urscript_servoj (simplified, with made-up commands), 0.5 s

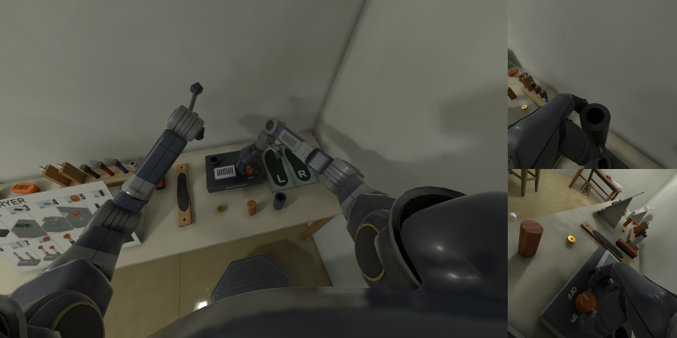R joints 23 53 -63 46 85 -76 -88, 542 -98 83, 0 2 -100, -14 99 2, 50, tips 14 14 124, 24 79 125, 6 79 125, -10 40 65, -22 39 57. L joints 16 53 -57 89 2 -91 107, 630 90 300, 47 -33 -82, -57 -82 0, 41, tips 15 -18 124, 24 -73 125, 6 -74 125, -10 -43 56, -22 -42 51. Torso joints 634. Base. Camera 104 -16 744, 54 -13 -83, -23 -97 0
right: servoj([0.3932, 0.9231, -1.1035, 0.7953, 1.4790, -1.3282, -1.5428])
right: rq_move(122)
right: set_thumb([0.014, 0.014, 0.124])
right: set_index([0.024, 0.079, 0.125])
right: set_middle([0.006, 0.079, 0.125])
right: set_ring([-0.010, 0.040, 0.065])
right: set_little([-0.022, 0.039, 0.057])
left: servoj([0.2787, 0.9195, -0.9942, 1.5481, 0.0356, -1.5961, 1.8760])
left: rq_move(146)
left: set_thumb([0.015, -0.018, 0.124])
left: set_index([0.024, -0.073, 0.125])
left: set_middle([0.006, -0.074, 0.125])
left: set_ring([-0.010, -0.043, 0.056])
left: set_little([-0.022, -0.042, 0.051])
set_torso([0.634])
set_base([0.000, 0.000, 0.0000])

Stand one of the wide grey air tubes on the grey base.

right: servoj([0.4619, 0.9245, -1.1004, 0.9737, 1.4655, -1.4503, -1.1951])
right: set_thumb([0.015, 0.013, 0.124])
right: set_little([-0.021, 0.039, 0.059])
left: servoj([0.2736, 0.8990, -1.0031, 1.5325, 0.0154, -1.5755, 1.8905])
left: rq_move(186)
left: set_thumb([0.017, -0.039, 0.120])
left: set_index([0.023, -0.062, 0.123])
left: set_middle([0.006, -0.063, 0.122])
left: set_ring([-0.010, -0.043, 0.055])
left: set_little([-0.021, -0.042, 0.052])
set_base([0.000, 0.000, -0.0001])
